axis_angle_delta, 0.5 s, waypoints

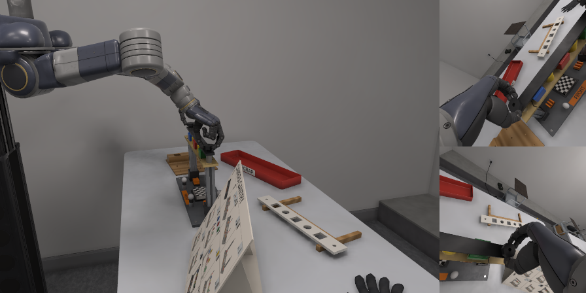R 550 -88 1022, 0 -1 -100, 94 -33 0, 28, tips 15 24 124, 24 69 126, 6 65 125, -10 40 62, -21 40 56. L 547 263 1023, 0 1 -100, -94 34 1, 27, tips 15 -24 124, 24 -66 125, 6 -68 125, -9 -40 59, -21 -40 54. Base. Camera 334 -1144 1340, 22 93 -29, 97 -24 -2

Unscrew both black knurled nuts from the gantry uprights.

right position: -0.1 0.0 0.0; rotation: 0.00 0.01 1.00 42.2; gripper: 1.3; thumb: 0.1 1.3 -0.3; index: -0.1 -0.7 -0.2; middle: 0.0 -0.6 -0.2; ring: 0.0 0.1 -0.5; little: 0.0 0.1 -0.3
left position: 0.1 -0.1 0.0; rotation: 0.00 0.00 1.00 42.6; gripper: 1.3; thumb: 0.1 -1.5 -0.4; index: -0.1 0.7 -0.2; middle: 0.0 1.0 -0.3; ring: -0.1 -0.2 -0.3; little: 0.0 -0.1 -0.2
base: 0.0 0.0 0.0
